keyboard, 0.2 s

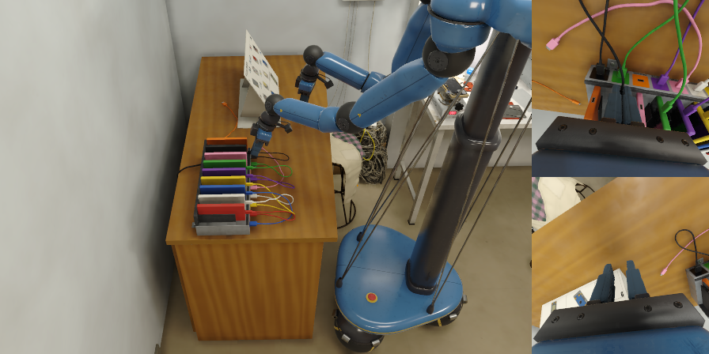R 139 1009 1520, -12 99 4, -32 0 -95, 23. L -57 1072 1298, -35 94 -1, 1 0 -100, 6. Base. Camera 1915, -1 68 73, 100 1 0

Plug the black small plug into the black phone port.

L> a2 x6
